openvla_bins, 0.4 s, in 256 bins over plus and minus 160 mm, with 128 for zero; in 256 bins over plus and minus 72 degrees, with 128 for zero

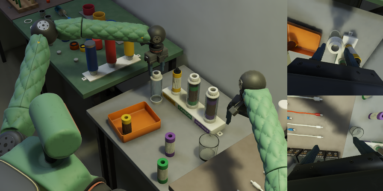R 368 117 1484, 2 76 65, -81 -37 45, 110. L 62 -121 1981, 2 76 65, 81 -39 43, 59. Camera 1292, -2 -76 -65

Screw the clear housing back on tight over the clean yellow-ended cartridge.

128 128 128 128 128 128 255 128 137 136 128 128 128 137
